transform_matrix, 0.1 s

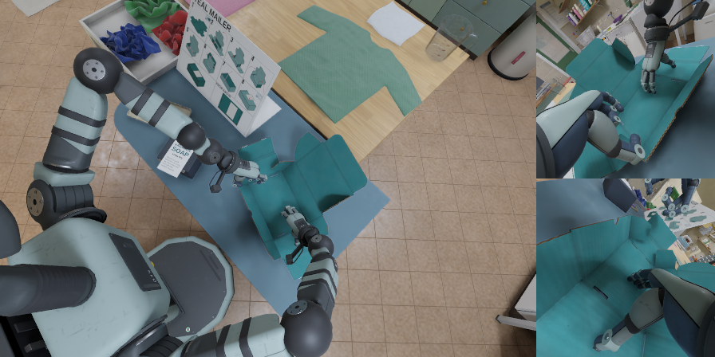R 507 -130 868, -7 3 -100, 27 96 1, 81, tips 13 -18 99, 18 94 101, 1 98 98, -11 99 97. L 469 45 973, -10 -19 -98, -88 48 0, 29, tips 13 -10 91, 13 -68 91, 5 -36 62, -9 -33 56. Base. Camera 310 -179 1814, 25 23 -94, 79 -61 6
right matrix: -0.961 0.267 -0.073 0.507 0.265 0.964 0.029 -0.130 0.078 0.009 -0.997 0.868; gripper: 0.081; thumb: 0.013 -0.018 0.099; index: 0.018 0.094 0.101; middle: 0.001 0.098 0.098; ring: -0.011 0.099 0.097
left matrix: -0.468 -0.878 -0.098 0.469 -0.858 0.478 -0.190 0.045 0.214 -0.005 -0.977 0.973; gripper: 0.029; thumb: 0.013 -0.010 0.091; index: 0.013 -0.068 0.091; middle: 0.005 -0.036 0.062; ring: -0.009 -0.033 0.056
base: 0.000 0.000 0.000

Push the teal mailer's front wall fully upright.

right matrix: -0.959 0.262 -0.108 0.501 0.263 0.965 0.006 -0.134 0.106 -0.023 -0.994 0.850; thumb: 0.013 -0.016 0.100; index: 0.018 0.094 0.100; middle: 0.003 0.096 0.101; ring: -0.010 0.099 0.097
left matrix: -0.468 -0.878 -0.101 0.471 -0.857 0.479 -0.189 0.044 0.215 -0.002 -0.977 0.972; gripper: 0.031; thumb: 0.014 -0.009 0.094; index: 0.013 -0.070 0.096; middle: 0.005 -0.036 0.066; ring: -0.009 -0.033 0.057
